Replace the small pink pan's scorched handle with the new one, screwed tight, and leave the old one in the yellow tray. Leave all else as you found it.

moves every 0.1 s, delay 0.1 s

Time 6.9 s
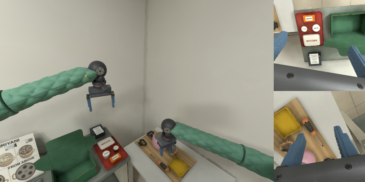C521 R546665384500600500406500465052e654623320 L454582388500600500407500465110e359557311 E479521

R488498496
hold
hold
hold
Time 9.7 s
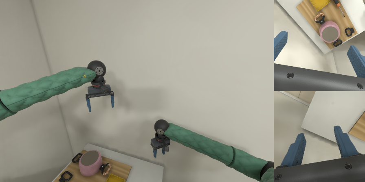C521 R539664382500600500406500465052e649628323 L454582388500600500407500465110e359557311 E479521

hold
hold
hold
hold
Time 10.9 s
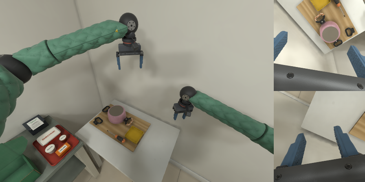C542 R581656368500600500400500492052e670619280 L501574397500600500400500492110e388549349 E495541

hold
hold
hold
hold
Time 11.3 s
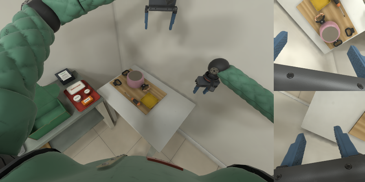C554 R604651355500600500400500509052e677615253 L530569397500600500400500509110e411544369 E504553

hold
hold
L497508498500495500460e501496500
L494520498500487500460e496495499
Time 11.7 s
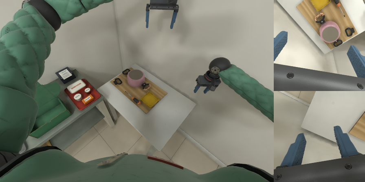C554 R604651354500600500400500510052e677615252 L531569397500600500400500508110e411544369 E505553

L491537497500477500460e491506498
L488552496500469499464e489523498
R499499499e497504505 L486562496500464500500e489536498
L486564497500461500500e490538497
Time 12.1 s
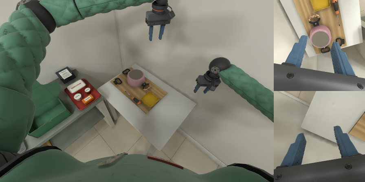C554 R604651355500600500400500509052e676615253 L528584396500600500402500478044e405546368 E505554

L486566496501461500500
L486564496501461500500
L486564495500461500500
L486565496500461499500
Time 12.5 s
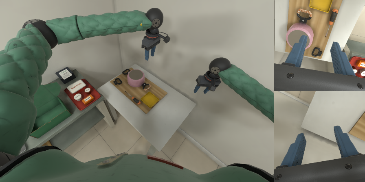C554 R605652354500600500400500510052e677614252 L523613395499600500431499428044e400561366 E505553

L486566496501461500500
L485564496501461500500
L485566496500460500500
L486564497500461500500
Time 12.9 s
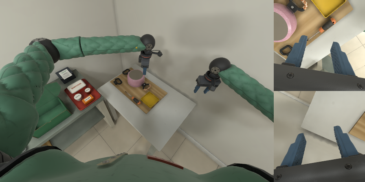C554 R605652355500600500400500510052e677614252 L516646394499600500491500400044e395579362 E505553

L487564496501462500500
L486566496501461500500
L486564496501460499500
L485561496501459499500
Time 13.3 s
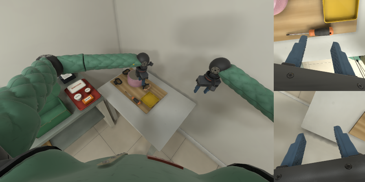C554 R605652355500600500400500510052e677614252 L511675393500600499548500412044e392596355 E505553

L485549496501458500500e500533484
L484537496501455500500e499528485
L484526496501452500500
L484517496500452500500
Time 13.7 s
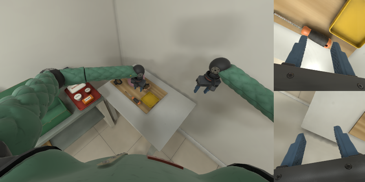C554 R605652355500600500400500510052e677614252 L504695392500600500592500460044e390611347 E505553

L485514496500452500500
L485515496501452500500
L485515496501452500500
L485513496500455500500
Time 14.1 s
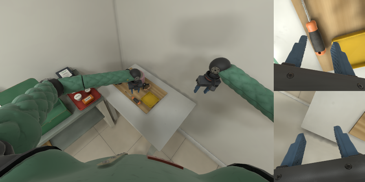C554 R605652355500600500400500510052e677615252 L499701391500600500598500521044e386621339 E505553

L489509497500467500500
L493505497500480500500
L497502498500489500500
Le504500503
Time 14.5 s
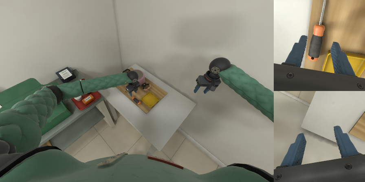C554 R605652355500600500400500510052e677615253 L494706390500600500574500568044e384627333 E505553

hold
hold
hold
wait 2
L499498499
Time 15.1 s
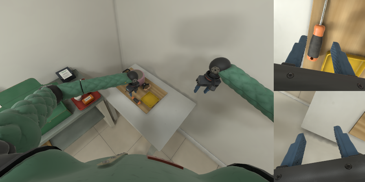C554 R605651355500600500400500510052e677615253 L494706390500600500573500569044e383627333 E505553

L499497498
hold
hold
hold
L499505499501500500491
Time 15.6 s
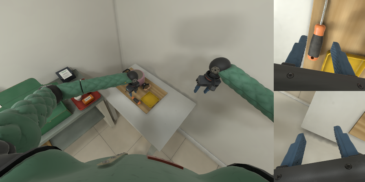C554 R605651355500600500400500510052e677615253 L494706390500600500573500569044e383627333 E505553

L499513499
L499523498
L499528499
L499530499500501500500
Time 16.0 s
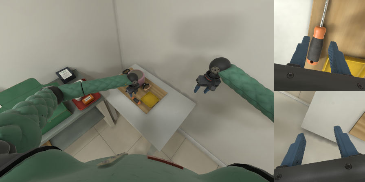C554 R605651355500600500400500510052e677615253 L494711390500600500573500569035e384629332 E505553

L499528499
L499519499
L499510499
L499504499
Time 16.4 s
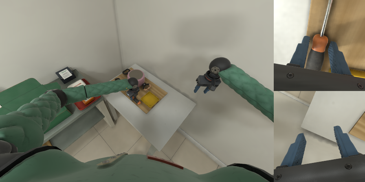C554 R605651355500600500400500510052e677615253 L494723389500600500573500568035e388633330 E505553

hold
hold
L499499499500500500465
hold
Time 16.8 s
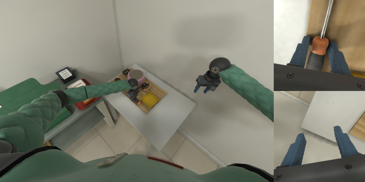C554 R605651355500600500400500510052e677615253 L494725389500600500573500568035e388634330 E505553

hold
hold
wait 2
R491498502 L499490499
R481498506500501500500 L500479499
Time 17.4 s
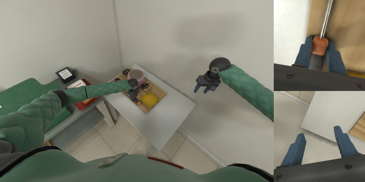C554 R605651355500600500400500510052e677615253 L494725389499600500573500568026e388634330 E505553

R465497513500502500500e480516535 L499463500
R451496519500503500500e475515548 L499451499500500499500
R442495522500503499500e466521554 L501447500499498496500
R440496523500503499500e457527552 L504453499497497493500
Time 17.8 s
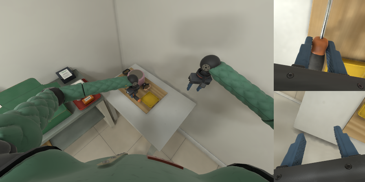C554 R591651361499600500401499512052e670620265 L494711390500600501573499568026e384629332 E505553

R439496523500504500500e453527550 L509465499495495487500
R439496523501504500500e458513552 L513476499494493480500
R439496522501503500500e469490557 L516485499492491476500
R440495522501503500500e473477559 L517488499490491475500
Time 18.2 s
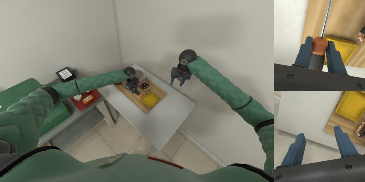C554 R566650371500600499402500518052e653629287 L499696389519598495567491574026e379627329 E505553

R440496523500503501500e473469560 L517489499489491474500
R440497523500504501500e471464560 L517489500489491474500
R441496524500504501500e461476553 L517487500488491474500
R445498521500503501500e453496540 L516487500487492474500
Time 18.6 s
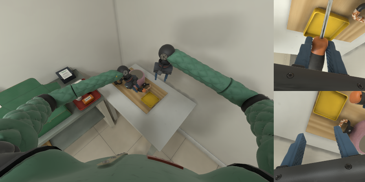C554 R540649382500600500403501522052e643616312 L506691389554583485551482584026e376634321 E505553

R454503516500502501500 L516487499486493475500
R467506512501502500500 L516486499485494475500
R483509506 L516485500485495475500
R495508501 L516486500485495476500
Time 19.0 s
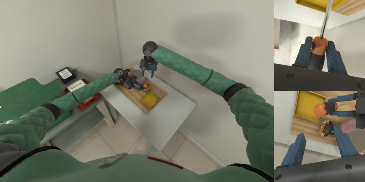C554 R521651389501600499403501526052e627616324 L514686389582553477536485592026e380645311 E505553

R500505499 L515486500485496477500
L513487500486498479500
L509490499489499484500
L506493499493499489500
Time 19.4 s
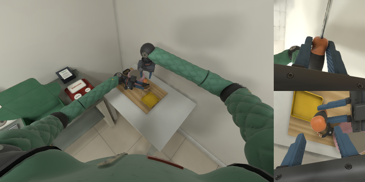C554 R519653390500600500404500526052e625618325 L519680390595517474527496596026e390656304 E505553

L502495500497500495500
hold
hold
L501499498
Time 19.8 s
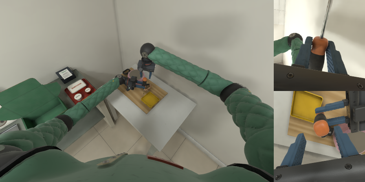C554 R519653390500600500404500526052e625618325 L520678390596505473527500596026e394659302 E505553

hold
hold
R501498498 L501499499
R502497497 L502499499
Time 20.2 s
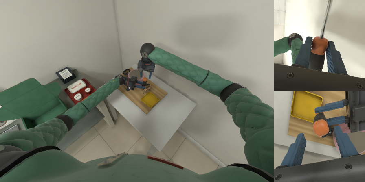C554 R519653390500600500404500526052e625618325 L521678390596506473527500596026e394659302 E505553

L502498498
hold
hold
hold
R500504500499500500500
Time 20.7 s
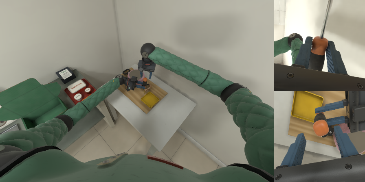C554 R519653390500600500404500526052e625617325 L521678390596506473527500596026e394659302 E505553

R500510500498500501500
R500520500497500501500
R501527500497500500500
R500533498
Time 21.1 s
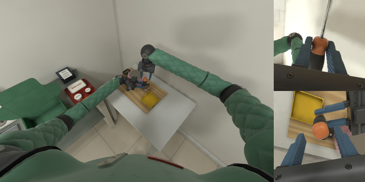C554 R519658391500600497404500526052e624619324 L521678390596506473527500596026e394659302 E505553

R501532498
R501523498e497507497
R501514498e498503500
R501506498
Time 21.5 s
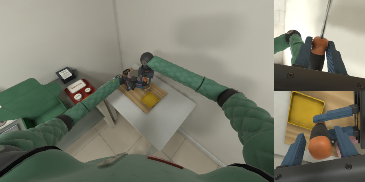C554 R519670390500600495404501526052e623624321 L521678390596506473527500596026e394659302 E505553

hold
hold
R500498499500500500460
R500498499500500500460
R500498499500500500460
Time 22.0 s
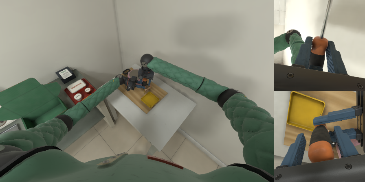C554 R519673390500600495404501526052e623624321 L521678390596506473527500596026e394659302 E505553

R500499499500500500460
R501499499500500500471
hold
hold
hold
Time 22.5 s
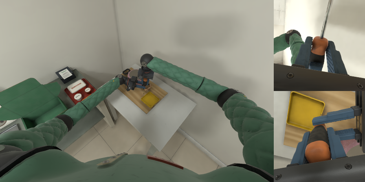C554 R519672390500600495404501526029e623624321 L521678390596506473527500596026e394659302 E505553

hold
hold
R501499499500500500515
R501499499500500500506
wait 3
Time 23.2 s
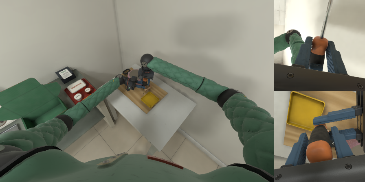C554 R519673390500600495404501526035e623624321 L521678390596506473527500596026e394659302 E505553

hold
R500498499502500500500
R500498499504500499500
R501499499504500499465
hold
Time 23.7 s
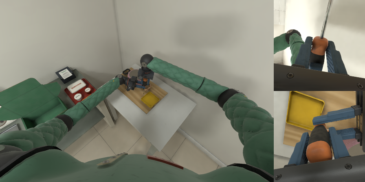C554 R519672390500600498404501526035e624624321 L521678390596506473527500596026e394659302 E505553

hold
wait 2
R500498499
hold
hold
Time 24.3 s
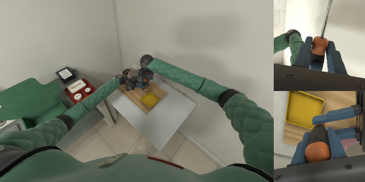C554 R519672390501600500404501526029e624624320 L521678390596506473527500596026e394659302 E505553

hold
L500499499500500500520
hold
hold
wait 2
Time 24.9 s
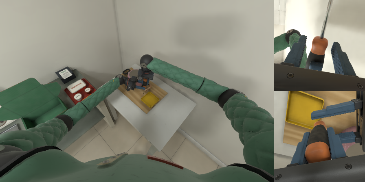C554 R519673390501600500404501526029e624624321 L521678390596506473527500596046e394659302 E505553

hold
L498498500
L493498501
R501499502500502500500 L484498504501500501460
R501499507500505500500 L476499509501500502460
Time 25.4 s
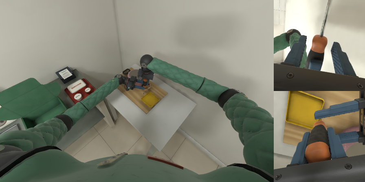C554 R519672391501600500404501527029e624624321 L519678390596506473527500596046e393658302 E505553

R501498516500510500500 L474500516503501506460
R502497526500515500500 L480504524507504511462
R503497534501519500500 L487508531510506516500
R503498539501522500500 L493511537512507520500e516470548
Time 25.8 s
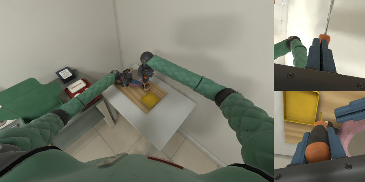C554 R520672400501600499410501543029e621625323 L509680399594519471531496595002e389653308 E505553

R504497540501523500500 L496512539514509523500e522467551
R504497539501523500500 L497512539514510523500
R504497537501522500500 L495511541514510524500
R503499530501518500500e477495514 L495511540513511524500
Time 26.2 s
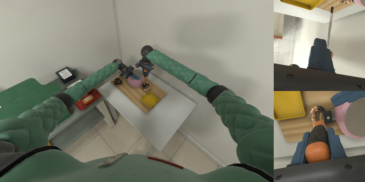C554 R521673417500600499430501571029e612624326 L507686416578553466545490589000e394639326 E505553

R502501520501512500500 L494510539512511523500
R502502511501507500500 L494509541512512524500
R501501503501503501500 L494510538510511522500
L496511533509510519500
